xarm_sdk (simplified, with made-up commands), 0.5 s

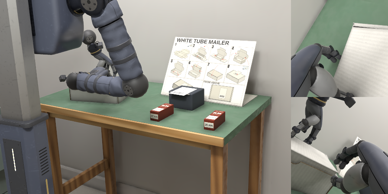R 407 -13 904, 71 -7 -70, 70 -7 71, 23, tips 15 29 124, 24 69 127, 6 66 126, -10 40 66, -21 39 59. L 568 95 881, -18 11 -98, -83 51 21, 81, tips 16 1 124, 24 -94 125, 7 -95 125, -10 -40 66, -21 -39 59. Base. Camera -1080 -984 1355, 85 44 -28, 45 -89 -4
right.set_servo_cartesian([407.5, -13.1, 904.5, 134.7, 0.2, 84.3])
right.set_gripper_position(206)
right.move_thumb(15.0, 29.3, 124.2)
right.move_index(24.2, 69.2, 126.7)
right.move_middle(6.5, 65.9, 125.6)
right.move_ring(-9.7, 40.0, 65.9)
right.move_little(-21.1, 39.4, 59.3)
left.set_servo_cartesian([567.7, 94.8, 880.7, 167.9, -0.3, -121.6])
left.set_gripper_position(713)
left.move_thumb(16.2, 1.3, 124.0)
left.move_index(23.8, -93.8, 125.0)
left.move_middle(6.7, -94.6, 125.4)
left.move_ring(-10.1, -39.9, 65.9)
left.move_little(-21.3, -38.9, 59.4)
base.move(0.0, 0.0, 0.0)

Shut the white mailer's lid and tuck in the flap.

right.set_servo_cartesian([407.6, -128.9, 910.5, 129.5, 0.3, 83.0])
right.set_gripper_position(185)
right.move_thumb(15.0, 29.7, 124.2)
right.move_index(24.1, 64.7, 125.5)
right.move_middle(6.5, 64.9, 125.3)
right.move_ring(-9.8, 39.9, 65.9)
right.move_little(-20.8, 39.4, 59.4)
left.set_servo_cartesian([565.2, 96.0, 878.2, 176.7, -0.3, -122.2])
left.set_gripper_position(706)
left.move_thumb(18.3, 0.9, 124.6)
left.move_middle(6.6, -94.8, 125.4)
left.move_ring(-10.2, -39.8, 65.9)
left.move_little(-20.9, -38.9, 59.4)
